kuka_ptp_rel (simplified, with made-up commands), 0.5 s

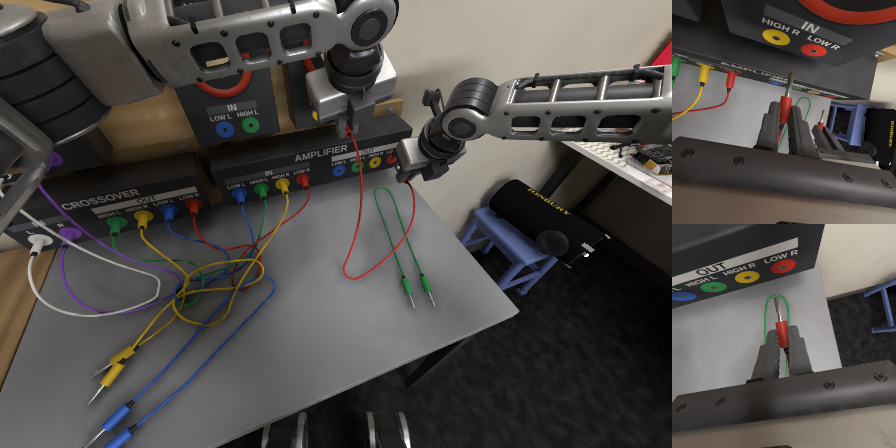R joints 100 39 -112 97 75 -52 47, 555 -147 896, 45 16 -88, 32 -95 0, 12. L joints 96 9 -85 84 67 -89 96, 537 -19 1015, 49 1 -87, 33 -93 17, 12. Torso joints 374. Base. Head 0 49. Camera 118 0 1244, 66 0 -75, 0 -100 0

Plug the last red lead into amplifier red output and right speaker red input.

R: PTP_REL {A1 -1.79, A2 -0.79, A3 0.57, A4 -4.96, A5 2.30, A6 1.65, A7 -5.51}
R: GRIP(0.2)
L: PTP_REL {A1 -0.08, A2 -3.61, A3 -0.17, A4 -6.40, A5 -0.60, A6 0.85, A7 -2.08}
L: GRIP(0.2)
